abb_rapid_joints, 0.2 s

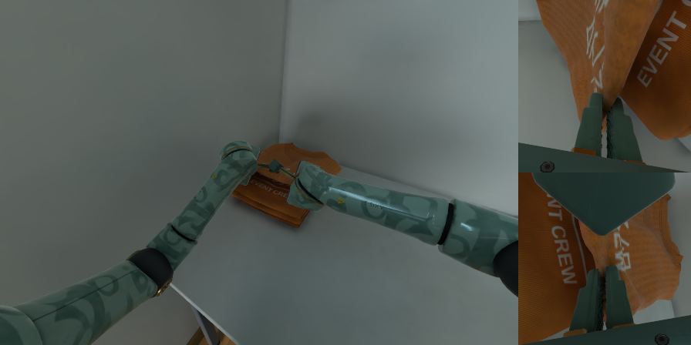R joints 96 3 -97 76 -164 65 167, 678 90 128, 76 27 -59, 63 -13 76, 5. L joints 52 14 -21 93 28 -97 -45, 706 248 131, 77 18 -61, -64 14 -76, 7. Torso joints 237. Base. Head 20 36. Camera 193 30 507, 76 28 -58, 34 -94 0
T_ROB_R: MoveAbsJ [96.3,3.1,-97.4,75.5,-164.2,65.2,166.5], vmax, fine, tool0;
T_ROB_R: g_MoveTo 5.0;
T_ROB_L: MoveAbsJ [51.9,13.9,-20.9,93.1,28.0,-97.0,-45.4], vmax, fine, tool0;
T_ROB_L: g_MoveTo 6.7;
Set_torso [236.9];
Set_base [0.0,0.0,0.0];
Set_head [20.2,35.6];

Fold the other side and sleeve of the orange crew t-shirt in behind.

T_ROB_R: MoveAbsJ [96.6,3.0,-98.4,76.4,-163.6,65.6,167.8], vmax, fine, tool0;
T_ROB_R: g_MoveTo 4.0;
T_ROB_L: MoveAbsJ [51.2,13.6,-20.6,93.8,28.2,-98.6,-44.8], vmax, fine, tool0;
T_ROB_L: g_MoveTo 7.1;
Set_base [-0.2,-0.1,0.0];
Set_head [20.1,35.6];
